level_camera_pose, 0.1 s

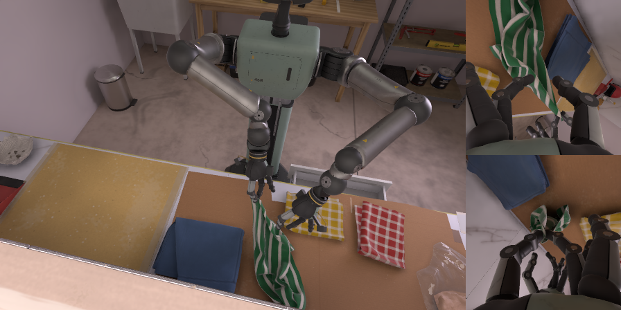R 88 904 505, 0 86 -51, 57 42 71, 0, tips 0 -8 146, 23 78 145, 0 7 148, -23 84 143. L 181 917 404, -50 84 -21, -81 -54 -24, 30, tips 0 25 145, 23 -103 129, 0 -23 147, -23 -102 129. Base. Camera 1979, 0 79 61, 100 -1 0
R522726376500586449557542571000t500500500i500500500m500500500r500500500 L545729351450584479419446476030t500500500i500500500m500500500r500500500 B500500500

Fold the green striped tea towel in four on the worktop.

R522726376501586449556542571000t500526484m500460473r500504497 L546729351450584480420446474030t500501500m500499500r500500499
